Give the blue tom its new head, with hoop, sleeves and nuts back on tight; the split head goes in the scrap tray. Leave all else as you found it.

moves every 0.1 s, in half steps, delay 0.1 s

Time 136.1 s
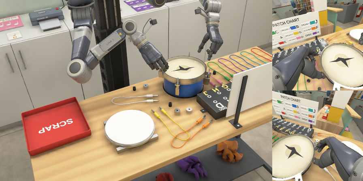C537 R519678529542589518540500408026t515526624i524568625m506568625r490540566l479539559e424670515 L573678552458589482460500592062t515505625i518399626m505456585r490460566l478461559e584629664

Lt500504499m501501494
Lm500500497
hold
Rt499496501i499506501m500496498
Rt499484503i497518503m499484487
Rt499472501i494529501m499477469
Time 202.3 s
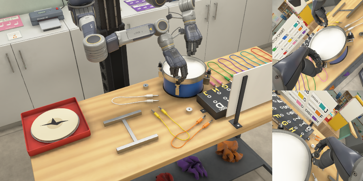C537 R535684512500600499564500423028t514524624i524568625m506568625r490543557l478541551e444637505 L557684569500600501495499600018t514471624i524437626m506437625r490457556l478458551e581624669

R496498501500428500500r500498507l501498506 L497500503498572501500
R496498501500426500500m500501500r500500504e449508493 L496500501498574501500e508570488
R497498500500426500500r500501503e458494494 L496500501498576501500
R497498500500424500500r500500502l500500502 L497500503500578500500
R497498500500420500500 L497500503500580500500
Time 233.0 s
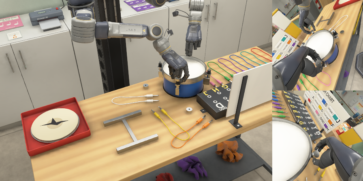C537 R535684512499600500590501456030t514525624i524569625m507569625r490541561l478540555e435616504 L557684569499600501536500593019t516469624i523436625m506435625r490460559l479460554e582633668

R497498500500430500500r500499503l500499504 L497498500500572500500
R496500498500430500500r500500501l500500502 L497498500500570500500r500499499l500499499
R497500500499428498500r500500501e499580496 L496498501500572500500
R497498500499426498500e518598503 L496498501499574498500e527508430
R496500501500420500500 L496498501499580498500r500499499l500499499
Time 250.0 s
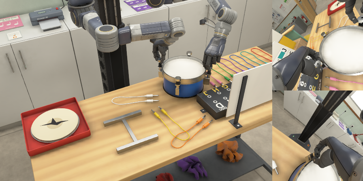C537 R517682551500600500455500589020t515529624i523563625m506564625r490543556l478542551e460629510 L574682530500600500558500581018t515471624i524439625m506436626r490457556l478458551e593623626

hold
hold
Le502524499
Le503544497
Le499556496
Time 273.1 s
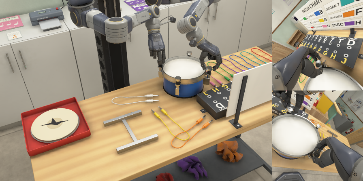C537 R518684552501600500514500401019t516529624i524563625m506564625r490543556l478542551e470623517 L574684529501600499401501515030t515476624i524431625m507430625r490460566l479461559e586618600

hold
hold
hold
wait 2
L497500500
hold
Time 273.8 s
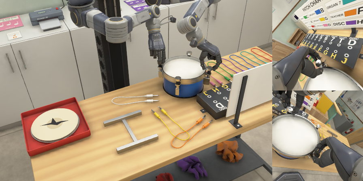C537 R518684552500600500513500401019t515530624i524563625m506565625r490543556l478542551e470623517 L574684529500600500401500515030t515476624i524431625m507430625r490460566l479461559e586618599

hold
hold
R496498498500496500500t499509498i500497500m500495499 L497498500499504498500t500493500i500507500m500507500
R496498498500486500500t500501500i500499500m500499500e489484494 L497498500499512498500t500489500i500511500m500512500e501494507
R494498500500460500500t500499500i500502500m500501500 L497496500500540500500t500489500i500511500m500511500
R494500500500432500500t500498500i500503500m500503500e441474469 L496498501501570502500t500497499i499499499m499500499e522486565
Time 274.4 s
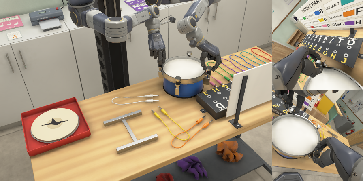C537 R518684552500600500521500402021t516528625i524564625m506565625r490543556l478542551e467620515 L574684529501600500403501522021t515472625i525437626m507436626r490460566l479461559e588617603

R494500500500406500500t499498500i500504500m500504500 L494500502500592500500t501490496i498501498m499502497r500500497l500500498
R494498500500392500500e385480452 L495500504500604500500t501483494i498505497m499505496e522502600
R496498501500398500500 L497498503500598500500t501485495r500500497l501500497e513500589
R497498503500412497500t499498500i500501500r500499502l501498504 L498496501500586500500t500485495i499510497m500509497r500500497e504492563
R497498503500420497500i500501500r500498506l500499503 L498496501498578501500r500500497l501500498
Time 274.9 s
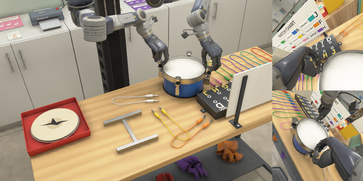C537 R517684551499600500587501451027t515526625i524568625m506569625r490543556l478542551e442616505 L574684530500600501453499588020t516470624i524435625m506435625r490460563l479461556e592615625

R496498501502424499500m501501500r500499505l500498505e423494490 L498496501497572500500r500500497l500500498
R496498501502428499500i500501500l500500503 L497496500497568500500m500508497r500500497l500500498
R496498501500432497500r500500502l500500503 L497496500499568498500e505544509
R498498501500434497500r500500502l501500502e474500501 L498496501499566498500t500483495i499508498r500499497l500499498e505546496
R500496500500436497500 L498496501500566500500
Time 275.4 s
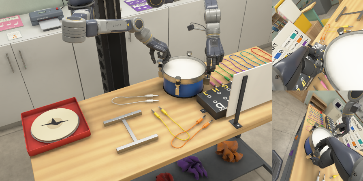C537 R517684552499600500599501516030t515524625i524569625m507570625r490541563l478540557e428614504 L574684530500600500517500599020t516471624i524436625m506436625r490460559l479461553e593624631

R497498500502434499500r500500502l500500501 L497496500500566500500e502546475
R497500500500434500500l500500501e505560493 L497496500500566500500r499499499l500499499
R496498501500432500500r500500502 L497496500499568498500
R496498501499420498500r500499501e536562498 L497498500500582497500
R498500501499404498500r500499501l501499501e562554505 L497498500502596499500t499484495m500506497r500499499l500499499
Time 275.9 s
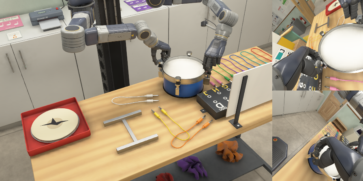C537 R517684551500600500571500571030t515524625i524569625m507570625r490541565l478540559e430628503 L574684530500600499572500570019t516471624i524436625m506436625r490458557l478459551e592634620

R500500500500394500500 L497496500502604499500
R497500500500390500500e602516521 L497498500502610499500
R496500501498388501500 L497498500502614499500
R498498501497388500500e606492538 L497496500500612497500e444478379
R498500501499420498500 L496496501500580497500
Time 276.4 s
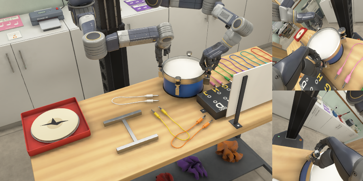C537 R517684551500600500478500598030t515524625i524569625m507570625r490540566l479539560e456633509 L575684529499600499597500477019t516470624i525436625m506436624r490458556l478458551e583632591

R497498500498466501500 L496496501502536499500
L496496501
hold
R496500501 L496496501502500496500
hold
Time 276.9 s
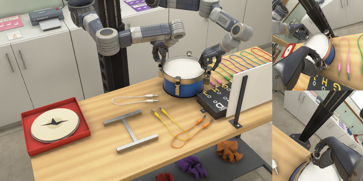C537 R517684551500600500454500589030t515524625i524569625m507570625r490540566l479539560e460632511 L575684529499600499589501453019t516470624i525436625m506436624r490458556l478458551e580631587

R497500500499502498500t500507500i500495500m500494500 Lt499490497i498506498m500504499
R497500500500504497500t500513500i500489500m500488500 L496496501500496497500t500498500i500501500m500501500
R496500501502516499500i500489500m500489500 L496496501500478497500t500501500i500499500m500499500
R496500501500546500500t501505498i499500499m499498498r500500499l500500499e462502483 L497498503500438497500t500502500i500498500m500498500e532506552
R497502500500576500500t503515494i498498497m499495495r500500497l500500498 L497498503502402499500t500503500i500496500m500496500
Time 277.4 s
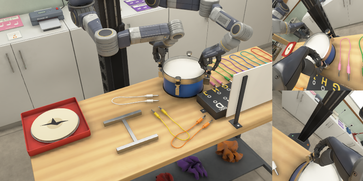C537 R517684551501600500463500593020t514528626i525563626m507565627r490540566l479539560e456633509 L574684529500600499594500465023t516473624i525435626m506435625r490458556l478458551e584632592

R497502500500600500500t504523491i498493496m499491494l501500497e407504469 L498498504500384500500i500497500m500497500e548516614
R497500503500612500500t504520492i498491497r500500497 L497498505500382500500
R497498503499612498500t502517494i498490497r500500497l501500497e401480480 L497496505500386500500i500499500m500499500r500500503l500502503e526504613
R497498503500608497500t502520493i498488497m500489496r500500497e417456489 L495496504500394500500m500499500r500501504e515486598
R497498503503592497500r500500497l500500498 L497498503498416501500i499499500r500502507l501502506
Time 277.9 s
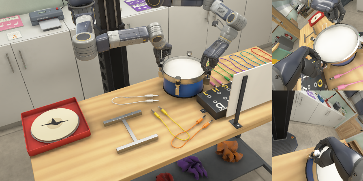C537 R517684551500600499555501584019t515531624i524566625m506566625r491540561l480539555e431628503 L574684529500600500577500564028t516475624i525431626m506432625r490458558l478459552e593633622

R498498501503576497500r500500497l500500498e470422505 L497500500497436500500t499501500m500499500l501500504e504474544
R500498500502568499500l500501498 L497500500499446498500r500500504l500500502
R498498501500564500500 L497500503500454500500r500500502l500500502
R498498501500560500500t503520493i498489497r499501498l500501499e512450511 L497500503500462500500r500500502
R498498501500560500500t503516495i498491498m500491497l500501499e510512497 L498500501500468500500r500500502
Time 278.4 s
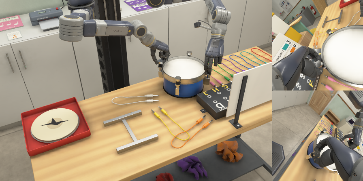C537 R517684552500600499595500531019t514531624i524565625m506565625r491540558l479540553e429608505 L574684530500600500532500595030t515476624i524430626m506431625r490460565l478460558e593625631

R498498501502566499500t502514496i499493498m500493498e518560487 L497498500500468500500l501500501e494460500
R500498500502574499500t502515496i499492498m499492498r500502499l500501499 L497498500500464500500
R500498500500586500500t503517494i499491497m499491496 L496498501500462500500
R500498500500598500500t502516495m500492496l500501499 L497498503500460500500l500501501e497480490
R500498500500606500500t501514496i498492498m500493497r500501499 L498500501500454500500e500496487
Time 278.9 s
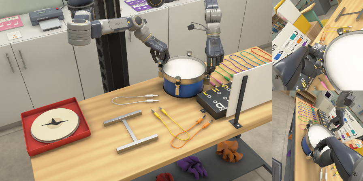C537 R517684552500600500593500462019t515531624i524565625m506565625r490542556l478541551e443618505 L574684530500600500499500600030t515476624i524430626m506431625r490460566l479460559e592615630

R500498500500610500500t502517495i498491498 L497500500500450500500e501510480
R500498500500608500500t502519494i498491497m500492497e614504550 L497498500500442500500e501510473
R499498498498604501500t503522493i498490497m500491497e596464560 L497498500500430500500
R499498498498576501500e564450550 L496498498500416500500
R497498500498536501500 L496498498500404500500
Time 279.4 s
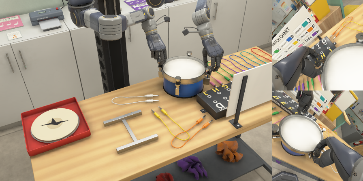C537 R518684552500600500522500402019t514530624i523564625m506564625r490543556l478542551e469614518 L574684530500600500446500584030t515476624i524430626m506431625r490460566l479461560e591615620

R496498498i499490497 L496498498500394500500
L496500498500390500500e469506390
L496498498502418499500e470492415
L496498501502462499500
hold
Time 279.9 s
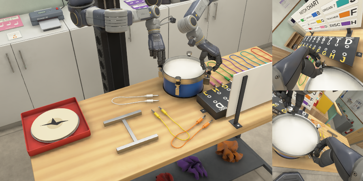C537 R518684552500600500514500401019t515530624i524564625m506564625r490543556l478542551e471613519 L574684529500600499401500516030t515476624i524430626m506431625r490460566l479461560e586615599

R499498498500500500500
Rt503521493 Lt500499500i500501500
R499498498502498499500t501510497i499495498m500496498 L497498500500504500500t500491500i500510500m500508500
R499498498502494499500t501500500i500501500m500501500 L497498500500508500500t500488500i500512500m500511500
R497498500500472500500t500499500i500502500m500502500 L498498501500526500500t500492500i500506500m501508500
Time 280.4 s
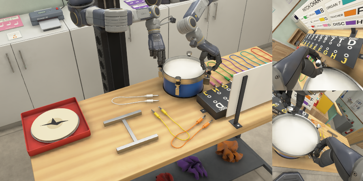C537 R518684552500600500515500401020t514529624i524564625m506564625r490543556l478542551e470613518 L574684529500600500401500516022t515472625i524435626m506434625r490460566l479461560e586615600

R497498500500442500500t500498500i500503500m500503500e456478477 L497500503500556500500t501495498i499501498m500500498r500500499l500500499e515490551
R496500501500416500500t500498500i500504500m500504500 L496500501500584500500t501486495i498505497m500503497r500500497l501500498
R494500500500400500500t500498500i500502500e400480454 L497500503500602500500t502478491i498509496m499507495l501500497e524498598
R494498500500398500500t500498500 L498498501500602500500t501480493r500500497
R496498501499408498500r500499502l500499501e396490468 L498498501500590500500t501479493i499512497m500511497r500500497l501500497e510506576
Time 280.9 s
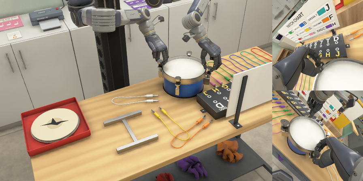C537 R518684552500600500574500432028t515525625i524569625m506569625r490543556l478542551e450608509 L574684530500600501434499575019t516469624i523436625m506435624r490460564l479461557e591614620

R496500501500418497500i500501500r500497503 L498498501498582501500m500511497r500500497
R496500501500426500500r500498506l501498505e424490489 L498498501497576500500r500500497l500499498e503504540
R496500501501430502500r500499504l501499503e443476499 L498498501497570500500r500500497l500500498
R496500501503432500500l501499506e462468508 L498498501499566498500
R497498500502438499500r500500502 L500498500500562500500r500499497l500499498
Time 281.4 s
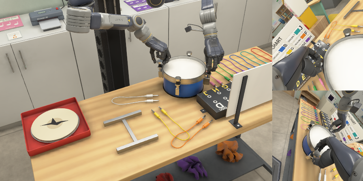C537 R517685552499600500600501499030t515525625i524569625m506569625r490540561l479540555e432603507 L574684530500600500500500600018t515470624i524437625m506436625r490460559l479461554e592619631

R502496499500444497500e475526490 L500498500500558500500
R499498498499446498500r500500502l500500502e475576477 L497498500499558498500
R497500500500440500500r500500502 L497498500500560497500
R496500501500436500500r500500502 L497498500502564499500t500478492m500509496r499499499l500499499
R497500500500428500500r500500502 L497498500500572500500e496530443
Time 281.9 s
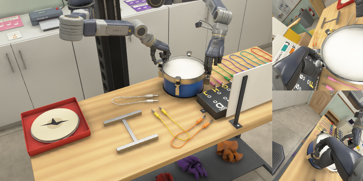C537 R517684551500600500586500552030t515524625i524570625m506569625r490540564l479539559e427619503 L574684530500600500553500585018t516470624i524437625m506436625r490459557l479460552e593633626

R497500500500414500500 L497498500500586500500
R498500501500402500500e565554505 L499498498502598499500r500498499l500499500e483508401
R498500501497394500500 L497498500502606499500e475488385
R497500500497388500500 L497498500500614497500e463474374
R497500500500384500500 L497498500500616497500
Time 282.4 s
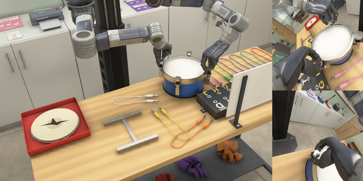C537 R517684551500600500515500599030t515524625i524570625m506569625r490540566l479539560e446631505 L575684530500600499599500515018t516470624i524437626m506436625r490457556l478458551e588633602

R497500500500392500500e602498539 L496498498502608499500e442480384
R497498500497432500500 L496496498502568499500
R497498500497476500500 L494496500500526497500
L494496500502506496500
hold
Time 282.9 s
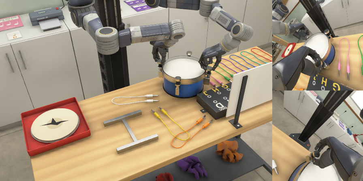C537 R518684551500600500454500589030t515524625i524570625m506569625r490540566l479539560e460631510 L575684529499600499589500454018t516469624i524437626m506435625r490457556l478458551e580630587

hold
hold
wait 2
R497502500
Lt499479493m500510496
hold
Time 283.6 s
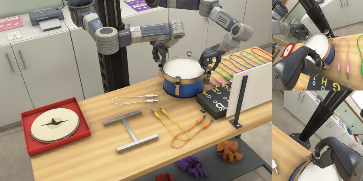C537 R518685551500600500455500589030t515524625i524570625m506569625r490540566l479539560e460631510 L575684529500600500589500453018t516469624i525437626m506435625r490457556l478458551e580630587

hold
hold
L496498501e496510495
Le496516498
Rt500506500i500496500m500495500 Lt499485495i498508497m500507497
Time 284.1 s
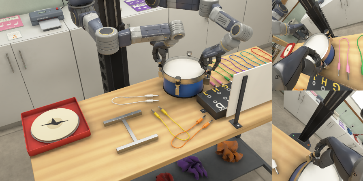C537 R518685551500600500455500589030t515524625i524570625m506569625r490540566l479539560e460631510 L575684529500600499589500454018t515470624i524437626m506435625r490457556l478458551e580632587

R496498501500504500500t500512500i500489500m500488500 L496498501502496499500t500496499i499502499m500502499
R496498501500514500500i500489500m500491500 L496498501502482499500t500501500i500499500m500499500
R497498500500542500500t500501499i499498500m500498499 L496498501500442497500t500502500i500498500m500498500e529506549
R497500500500572500500t502511496i498500498m499495496r500500499l500500499 L496498501500404497500t500502500i500496500m500497500
R497500500499598498500t503519493i498495497m499490495r500500497l500500497e410502469 L497498503500386500500t501503500i500496500m500496500
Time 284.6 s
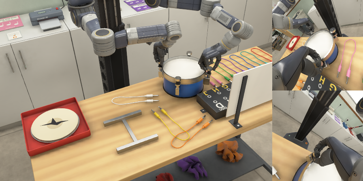C537 R517685551500600500483500599020t514530625i524564625m506566626r490540566l479539559e452633507 L574684529501600500600499492024t515473624i524434626m506433625r490457556l478458551e586634598

R497498500500612497500t504523492i498491497m499487495l501500497e393486471 L497498503500382500500m500498500
R496498501500614497500t502521492r500500497 L495496504500386500500
R496498501502608499500r500500497l501501498e414458489 L495498504500394500500t500501500i500498500r500501502l500501501
R498498501502592499500t501520493l500500498 L497498503498412501500t499501500i499499500r500502506l501502505
R500498500500578497500m500488495r500500497l500500498e471422506 L498498501497434500500r500501504l500501503
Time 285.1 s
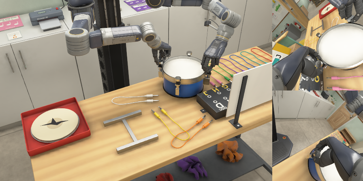C537 R517685552500600500573500569018t515531624i523564625m505566626r491540561l479540555e429623503 L574684530500600500561500579030t516475624i524430626m506431625r490458558l478459553e593637625

R499498498500570500500i499491497m500487495l500500498e492396515 L499500498499446498500r500503504l501501505
R499498498500564500500r499501497l500501498 L498500501500454500500r500502504l501501504
R497498500500558500500e517424523 L497498503498464501500
R497498500500554500500e515466511 L496498501500470500500r500500502l500500502
R497498500500558500500r500501499l500501498 L497500500500470500500r500500502l500500501
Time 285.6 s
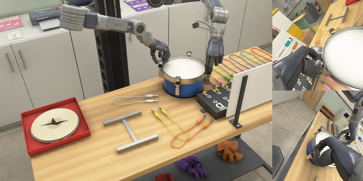C537 R517685552500600500598500518018t515531624i524564625m506566626r490541558l479541553e431602507 L574684530500600500525500597030t515476624i524430626m506431625r490460564l479461559e593630631

R497498500500562500500 L497498500500470500500
R499498498500568500500 L496498501500470500500r500499501
R500498500500580500500r500501499 L496498501500466500500
R500498500499592498500e592514516 L497498500500460500500
R499498498499604498500e611508531 L497498500500454500500
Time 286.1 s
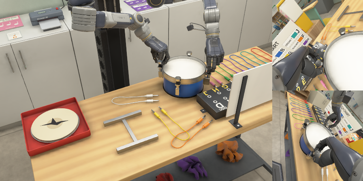C537 R517685552500600500587500450018t515531624i524564625m506566626r490542556l478541551e446606509 L574684529500600500493500600030t515476624i524430626m506431625r490460566l479461559e593624631

R499498498500612500500e616514543 L497500500500448500500
R499496498500612500500e603520546 L497500500500440500500
R499496498500602500500t500521492m500488495r500501499 L497498500500428500500
R496496498500566500500 L494498500500412500500e493488427
R496496498498526501500 L493498498500398500500
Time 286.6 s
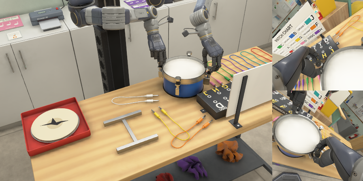C537 R518685552501600500516500401018t512531624i524563625m506566626r490543556l478541551e470612519 L574684530500600500436500577030t515476624i524430626m506431625r490460566l479461559e592619620

Rt505522493i499493498 L495496497500390500500e477500390
L494498500500394500500e466496390
L496498501502430499500
L497498503502472499500
L497500503
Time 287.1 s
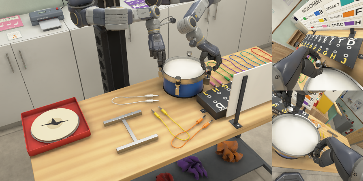C537 R518685552500600500514500401018t513531624i525563625m506565625r490543556l478541551e471612520 L574684529501600499401501515030t515476624i524430626m506431625r490460566l479461559e586619600

L497500503501500502500
hold
hold
R496496498502498499500t504518494i498494498m500491496 L496498501500504500500t500497500i500504500m500503500e499496498
R496496498502496499500t502507498i499498499m500496498 L496498501500512500500t500488500i500512500m500511500e502492509
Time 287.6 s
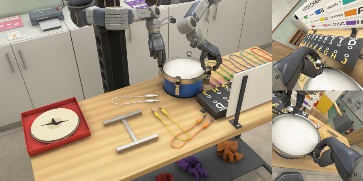C537 R518685552500600500514500401018t513531624i525563625m506565625r490543556l478541551e470611519 L574684529500600500401500516029t515475624i524431626m506431625r490460566l479461559e586618600

R496494498500494500500t500499500i500501500m500501500 L497500500500540500500i500512500m500511500
R496488498t500498500i500502500m500502500 L496500501500568500500t500499499i500500499m500499499e521490564
R494474500500496500500t499498500i500503500m500504500e489478499 L494500502500592500500t501491496i499501498m499502497r500500498l500500499
R492460499500494500500t500498500i500504500m500505500 L495500504500606500500t501483493i498505496m499507495r500500497l501500497
R477454491500492500500t501490499i500511500m500510500r500499502l501498502 L498498504499602498500t500481493i498509497m500509496r500500497e514502593
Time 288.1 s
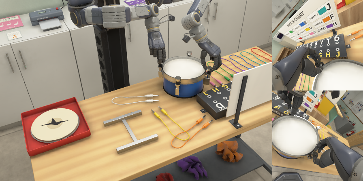C537 R517679551501600500519500402026t513527624i525567625m506569625r490543556l478541551e468607519 L574684529500600501432499573019t517469623i523436625m506434624r490460564l479461558e591617618

R459454480500488500500t501482500i500518501m500517500r500498506l500498505 L498496501499588498500t499481494i499510497m500511496r500500497l501499497e505492567
R447458472500486500500t501476500i499524501m500522500r500499504l500499504 L498496501500580500500t499482494r500500497
R444466469500486500500t501475500i499526500m500525500r500499507l500500503 L500496500498574501500r500500497l500500498
R444472469500486500500t501478498i499520498m500521499 L500496500498570501500t499482494r500500497l500500498
R443474470500486500500t501487498i500511498m500512499l500500502e412512468 L500496500497568500500e505546509
